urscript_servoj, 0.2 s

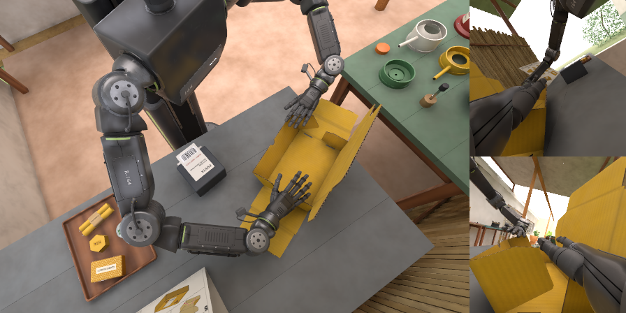R joints 39 45 -59 80 141 -57 -69, 465 -105 46, -27 67 -69, 42 73 54, 40, tips 58 73 73, 29 123 78, 5 130 84, -19 124 79, -42 103 70. L joints 50 64 -81 102 145 -50 -90, 372 150 44, -17 -49 -85, -6 87 -49, 25, tips 47 -87 63, 23 -120 82, 4 -129 86, -15 -119 85, -33 -106 69. Torso joints 709. Base. Camera 489 -330 800, -25 29 -92, 83 55 -6
servoj([0.6799, 0.7848, -1.0335, 1.3921, 2.4665, -0.9937, -1.2029]) # right
rq_move(128) # right
set_thumb([0.058, 0.073, 0.073]) # right
set_index([0.029, 0.123, 0.078]) # right
set_middle([0.005, 0.130, 0.084]) # right
set_ring([-0.019, 0.124, 0.079]) # right
set_little([-0.042, 0.103, 0.070]) # right
servoj([0.8670, 1.1195, -1.4181, 1.7805, 2.5280, -0.8769, -1.5760]) # left
rq_move(176) # left
set_thumb([0.047, -0.087, 0.063]) # left
set_index([0.023, -0.120, 0.082]) # left
set_middle([0.004, -0.129, 0.086]) # left
set_ring([-0.015, -0.119, 0.085]) # left
set_little([-0.033, -0.106, 0.069]) # left
set_torso([0.709])
set_base([0.000, 0.000, 0.0000])

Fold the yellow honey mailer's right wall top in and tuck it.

servoj([0.6839, 0.7729, -1.0425, 1.3670, 2.4689, -1.0067, -1.1862]) # right
rq_move(127) # right
set_thumb([0.058, 0.074, 0.073]) # right
set_index([0.028, 0.122, 0.079]) # right
set_middle([0.005, 0.132, 0.082]) # right
set_ring([-0.019, 0.124, 0.078]) # right
set_little([-0.046, 0.099, 0.073]) # right
servoj([0.8774, 1.0040, -1.4017, 1.5908, 2.5677, -0.9505, -1.5295]) # left
set_index([0.023, -0.120, 0.081]) # left
set_middle([0.004, -0.129, 0.085]) # left
set_ring([-0.015, -0.121, 0.082]) # left
set_little([-0.034, -0.105, 0.070]) # left
set_base([0.000, 0.000, 0.0003])
